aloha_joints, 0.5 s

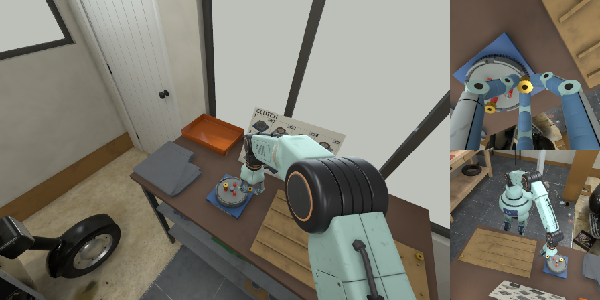R joints -42 54 69 -3 54 -162, 468 424 114, 0 0 -100, -90 -43 0, 17, tips 0 -17 146, 15 8 146, -13 8 146. Torso joints 321. Base. Camera 36 256 776, 59 40 -70, 56 -83 0
[-0.729, 0.946, 1.208, -0.054, 0.936, -2.830, 0.12, 0.000, -0.017, 0.146, 0.015, 0.008, 0.146, -0.013, 0.008, 0.146, 0.321, 0.000, 0.000, 0.000]

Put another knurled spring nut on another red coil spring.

[-0.798, 1.198, 0.707, -0.047, 1.181, -2.921, 0.01, 0.000, -0.001, 0.137, -0.005, -0.004, 0.134, 0.006, -0.003, 0.134, 0.321, 0.000, 0.000, 0.000]
